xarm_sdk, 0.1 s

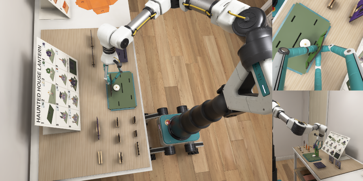R 520 -223 116, -1 42 -91, 100 -1 -1, 0, tips 0 -7 199, 4 4 198, -4 4 198. Base. Camera 573 191 1174, -16 -31 -94, -98 14 12
arm.set_servo_cartesian([519.6, -223.1, 116.2, -179.4, -24.9, 89.4])
arm.set_gripper_position(0)
arm.move_thumb(0.0, -6.6, 199.3)
arm.move_index(4.1, 4.2, 198.3)
arm.move_middle(-4.4, 4.1, 198.2)
base.move(0.0, 0.0, 0.0)

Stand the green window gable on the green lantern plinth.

arm.set_servo_cartesian([519.8, -222.1, 114.3, -177.7, -25.3, 90.5])
arm.set_gripper_position(36)
arm.move_thumb(0.0, 7.5, 194.2)
arm.move_index(-9.0, -6.7, 191.3)
arm.move_middle(9.2, -5.7, 191.9)
